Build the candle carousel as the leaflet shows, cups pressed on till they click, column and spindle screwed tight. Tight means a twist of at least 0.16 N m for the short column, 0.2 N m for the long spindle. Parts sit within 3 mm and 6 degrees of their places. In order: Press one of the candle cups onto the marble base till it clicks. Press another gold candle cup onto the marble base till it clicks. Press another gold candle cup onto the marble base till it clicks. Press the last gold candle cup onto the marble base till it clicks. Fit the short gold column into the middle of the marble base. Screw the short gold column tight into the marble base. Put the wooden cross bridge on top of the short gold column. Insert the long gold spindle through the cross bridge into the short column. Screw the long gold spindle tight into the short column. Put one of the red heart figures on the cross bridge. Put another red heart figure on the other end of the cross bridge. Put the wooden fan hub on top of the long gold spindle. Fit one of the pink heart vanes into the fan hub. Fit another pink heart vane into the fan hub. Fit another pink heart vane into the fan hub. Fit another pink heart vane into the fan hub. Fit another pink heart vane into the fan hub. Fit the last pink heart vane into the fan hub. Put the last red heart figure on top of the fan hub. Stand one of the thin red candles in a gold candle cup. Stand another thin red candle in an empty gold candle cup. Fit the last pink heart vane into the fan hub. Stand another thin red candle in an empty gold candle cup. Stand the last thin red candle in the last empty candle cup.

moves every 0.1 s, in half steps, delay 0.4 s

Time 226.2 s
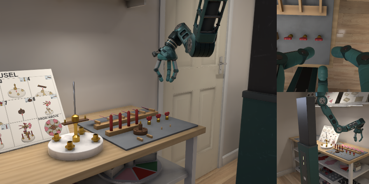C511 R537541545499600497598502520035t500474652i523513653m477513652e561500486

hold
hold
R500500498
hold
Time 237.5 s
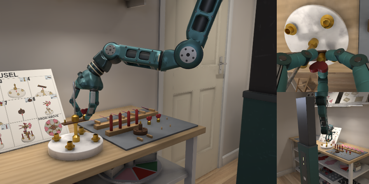C511 R454562460487598487599513499022t500479652i515508652m482511652e542508450

R500494500
R500476500
R500460500t500499500
R500452500
R500454500
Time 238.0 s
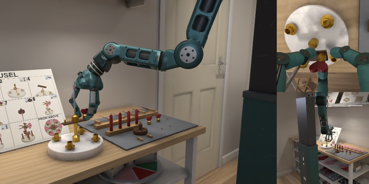C511 R454562460487598487599513499030t500477653i521512653m480512653e542508450

R500472500
R500490500
hold
hold
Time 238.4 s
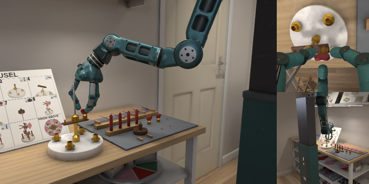C511 R454554460487598487599513499031t500477653i521512653m480512653e542508450

R516492514t500498500i501501500m498501500
R536486531
R560486552500498498500
R576490567503498494500
R586500578507496493500
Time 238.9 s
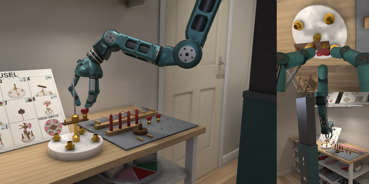C511 R454551460487598487599513498031t500476653i521512653m480512653e542508450

R590510583511494491500
R591518585512492487500
R590522585512492487500
R589526587512492487500
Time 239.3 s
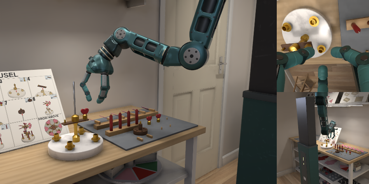C511 R465549470489599488599511499034t500474653i522513653m478513653e548509452

R591528585512492487500
R591530585512492485500
R590532583512492485500
R588536582512490485500
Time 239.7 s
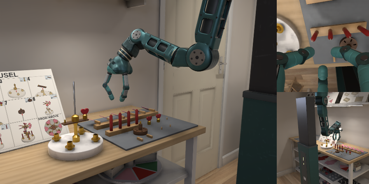C511 R484552488496600495600505505034t500474653i522513653m478513653e555510453

R586540578512488485500
R579548571510488485500
R570552564510490487500
R554552548507494491500
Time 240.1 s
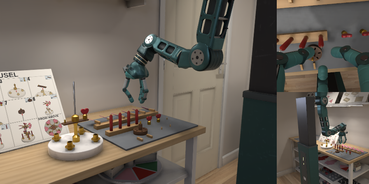C511 R503558507504600503599495511034t500474653i522513653m478513653e558510455

R536546531505496493500
R516528514
R505510505502498498500
R500500500
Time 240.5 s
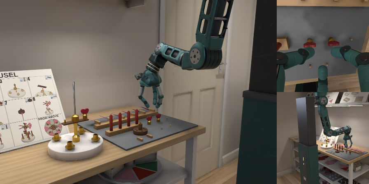C511 R519566521512599510597486518034t500474653i522513653m478513653e558509460

hold
hold
hold
R500514500
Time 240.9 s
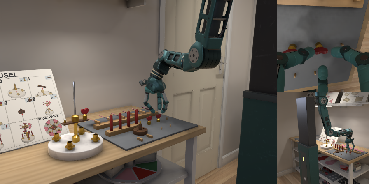C511 R525574527516598513596482520034t500474653i522513653m478513653e558509462

R502530500
R502542500
R500544500
R500538500
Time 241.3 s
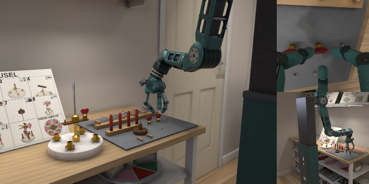C511 R525574527516598514596482520034t500474653i522513653m478513653e558509462

R500528500
R500516500
hold
hold
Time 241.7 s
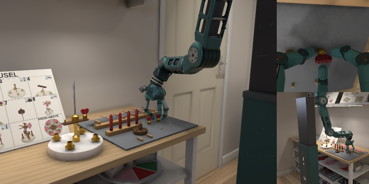C511 R525583527516598513596481520034t500474653i522513653m478513653e558509463

Rt500501501i497498500m503498500
Rt500504501i495497500m505497500
Ri495497500
Rt500505500i495497500m505497500
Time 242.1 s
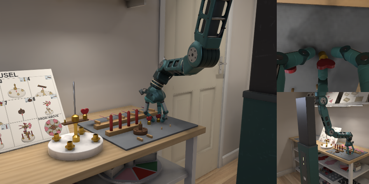C511 R525585527515598514596482520033t500476652i522513653m478513653e558508464

Rt500506500i495497500m505497500
Rt500506500i495497500m505497500
Rt500506500i494497500m505497500
Rt500506499i498499499m501499499
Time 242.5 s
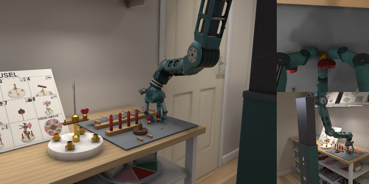C511 R525585527515598514596483520025t500478653i517510653m482510653e558509464

Rt500506499
Rt500501499i496498498m503498498
Rt500503498i491495496m508495497
Rt500506497i487493494m512493495
